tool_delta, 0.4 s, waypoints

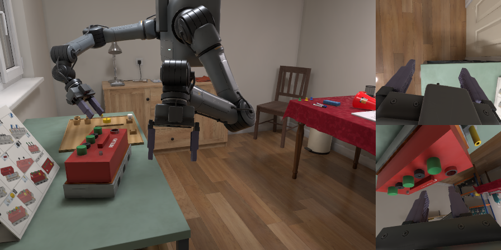R -363 300 1081, 64 69 -33, 47 -1 88, 42. L -36 284 637, -3 90 -44, -99 -9 -12, 94. Base. Camera 511, 0 31 95, 100 -1 0

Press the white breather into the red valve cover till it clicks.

R500500500500500500500 L500500500 B489521513
